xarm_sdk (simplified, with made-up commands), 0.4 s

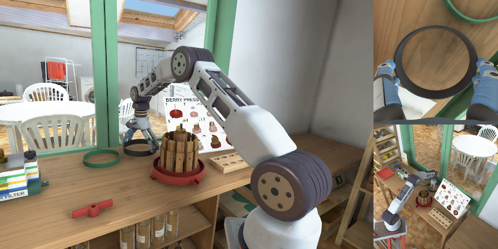R 733 -543 36, 0 0 -100, 90 -43 0, 126, tips 19 -84 141, 18 85 140, -18 84 140, -18 -85 140. Camera 498 414 437, 2 -96 -28, -100 -4 7
arm.set_servo_cartesian([733.4, -543.1, 36.3, 179.9, 0.2, 64.6])
arm.set_gripper_position(850)
arm.move_thumb(19.0, -83.7, 140.8)
arm.move_index(18.4, 84.6, 140.2)
arm.move_middle(-18.4, 84.3, 140.4)
arm.move_ring(-18.4, -84.7, 140.0)

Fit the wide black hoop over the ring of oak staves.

arm.set_servo_cartesian([693.7, -509.8, 138.7, 179.9, 0.2, 64.6])
arm.move_thumb(18.0, -47.2, 150.0)
arm.move_index(18.4, 26.6, 149.2)
arm.move_middle(-18.4, 27.4, 149.4)
arm.move_ring(-18.4, -27.2, 149.2)
